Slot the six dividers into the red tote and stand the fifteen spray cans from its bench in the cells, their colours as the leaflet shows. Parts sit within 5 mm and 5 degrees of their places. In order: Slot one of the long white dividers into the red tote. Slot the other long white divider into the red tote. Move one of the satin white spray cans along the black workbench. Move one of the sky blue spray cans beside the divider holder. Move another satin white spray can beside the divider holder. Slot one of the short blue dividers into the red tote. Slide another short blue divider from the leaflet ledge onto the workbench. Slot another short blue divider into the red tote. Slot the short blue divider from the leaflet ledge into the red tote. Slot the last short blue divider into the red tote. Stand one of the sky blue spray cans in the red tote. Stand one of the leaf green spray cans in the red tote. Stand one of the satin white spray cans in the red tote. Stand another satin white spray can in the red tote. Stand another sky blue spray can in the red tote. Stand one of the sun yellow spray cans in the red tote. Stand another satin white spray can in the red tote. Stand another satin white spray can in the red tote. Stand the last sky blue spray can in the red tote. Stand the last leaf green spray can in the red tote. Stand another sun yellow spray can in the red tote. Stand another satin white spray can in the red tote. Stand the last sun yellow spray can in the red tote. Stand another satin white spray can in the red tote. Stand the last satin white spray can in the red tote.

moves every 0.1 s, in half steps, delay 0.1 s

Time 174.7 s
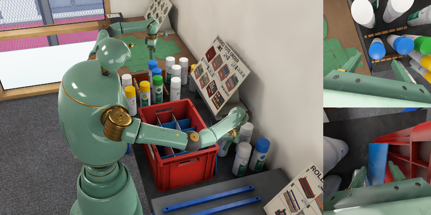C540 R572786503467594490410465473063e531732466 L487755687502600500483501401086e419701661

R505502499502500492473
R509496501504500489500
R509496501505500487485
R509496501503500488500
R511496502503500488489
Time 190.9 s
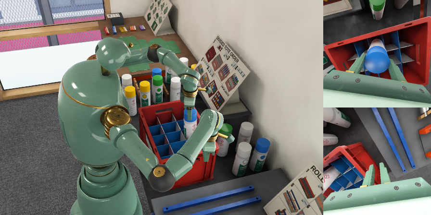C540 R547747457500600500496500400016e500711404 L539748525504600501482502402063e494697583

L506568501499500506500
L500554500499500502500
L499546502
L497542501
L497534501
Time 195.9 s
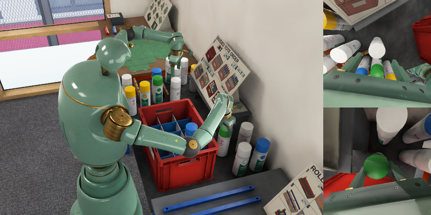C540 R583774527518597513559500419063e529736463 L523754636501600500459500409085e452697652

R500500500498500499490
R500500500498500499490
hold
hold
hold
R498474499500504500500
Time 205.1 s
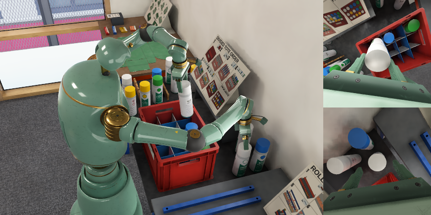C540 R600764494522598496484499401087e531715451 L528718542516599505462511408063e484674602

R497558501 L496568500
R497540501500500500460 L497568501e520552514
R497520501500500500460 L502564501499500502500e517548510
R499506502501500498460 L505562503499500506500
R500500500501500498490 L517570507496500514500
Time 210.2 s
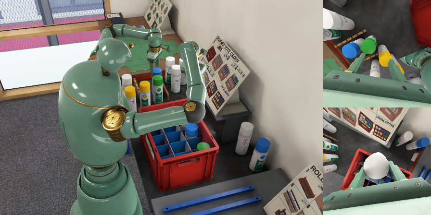C540 R540711544525595521583490445063e530687464 L490747635501600500461500408066e425699660

R413496565499470497500 L467494564
R429496553499476497500 L481498540
R450496538501484498500
R472498520501490498500
R490500506 L498498499
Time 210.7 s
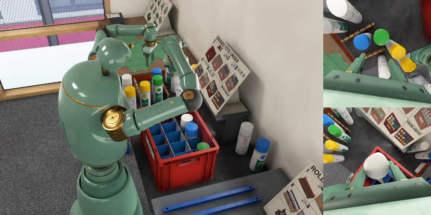C540 R522711558522594525593488465063e528684479 L485746647500600500461500408066e414702661

L498498499
hold
hold
R498518499
R498538496501500498500
R498554496
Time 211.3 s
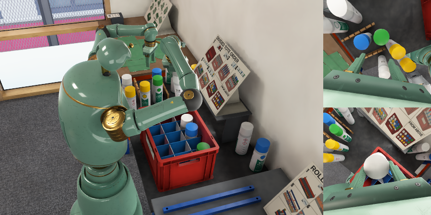C540 R522713558522594525593487465063e529685479 L484746647500600500461500408066e414702661

R499562497
R498568499
R498570499
R500566500499500502500e509556501
R504562500497500505500e506558501
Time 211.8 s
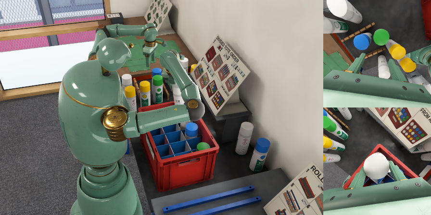C540 R522732558523594526593487465063e533701478 L484746647500600500461500408066e414702661

R519570504495500513500
R530582508493500519500
R528588507494500518500
R519584504497500512500
R507568500
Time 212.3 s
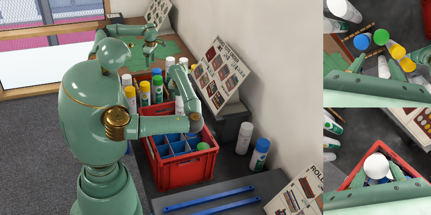C540 R528754560510597522594498466063e533720478 L485746647500600500461500408066e414701661

R499556497
R498548499
R498542499
R498532499
R498522499
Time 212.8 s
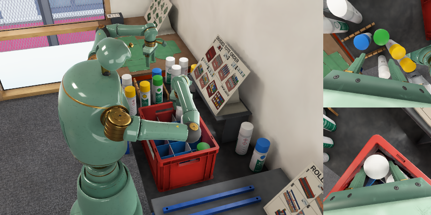C540 R528769560508597522594499466063e531730477 L485746647500600500461500408066e414701661

R498510499
hold
hold
R500498500
hold
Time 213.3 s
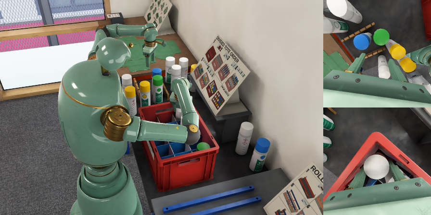C540 R528771560508597522594500466063e531731477 L484746647500600500461500408066e414701661

hold
hold
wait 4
R498496499500500500510
R498498499500500500504
R500500500
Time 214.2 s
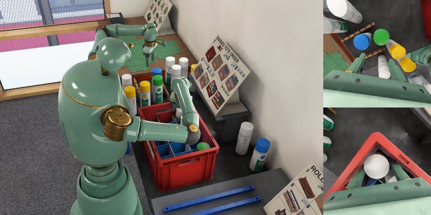C540 R528771560508597522594500466067e531731477 L484746647500600500461500408066e414701661

hold
hold
R498486499
R497468498
R497446498
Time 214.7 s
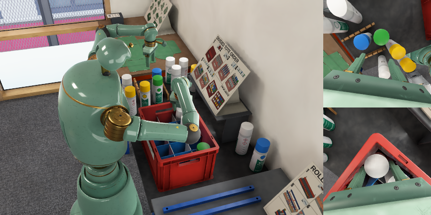C540 R528768560508597522594500466067e531728477 L484746647500600500461500408066e414701661

R498430499
R500432500
R500444500
R498466499
R498484499
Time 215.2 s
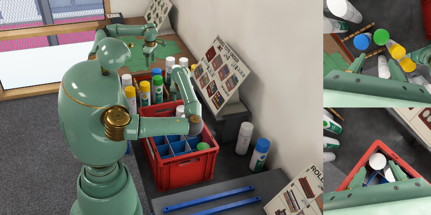C540 R528753560508597522594500466067e533718478 L484746647500600500461500408066e414701661

hold
hold
hold
B499496505
B497487519
B495476536
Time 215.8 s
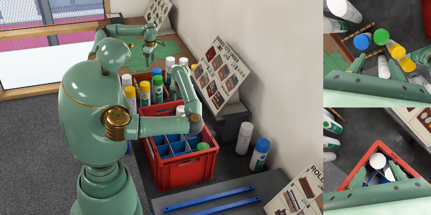C540 R527752560508597521594500467067e534717479 L483746647500600500462500407066e411701659

B493466550
B492459560
B492457564
B492460560
B493465552
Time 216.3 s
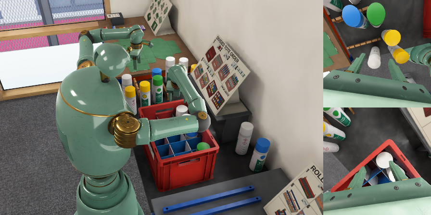C540 R520752562503597523599500487067e544717484 L459746638500600501482501402066e385701634

B494475537
B497487519
hold
hold
R500500500
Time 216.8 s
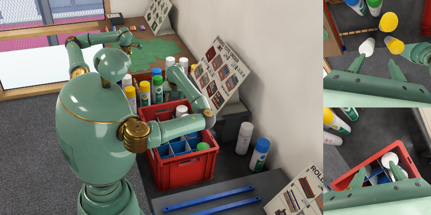C540 R517752562501597523600500496067e547717486 L449746632500600500491500400066e378701624

hold
hold
hold
hold
hold
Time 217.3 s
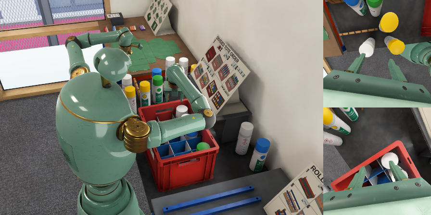C540 R517752562501597523600500496067e547717486 L449746632500600500491500400066e378701624

R525500485501510498500 L518504492500502500504
R552500471503520499503 L540512487500504500511
R578500458504528498500 L562520481500504500500
R592502447504534498500 L574522477499506497506
R598502444504536498500 L578524474499508497500
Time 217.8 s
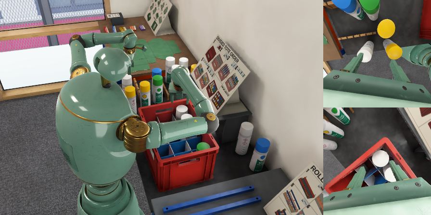C540 R530753555507597524598498480070e551717474 L460749629500600500488500401083e390699627

R598502444503538495504 L574524477499506497503
R598500444503538495500 L560518482501504498500
R597500446504538498500 L539512488501504498500
R598500444505538496500 L520506493
R598502444503536495504
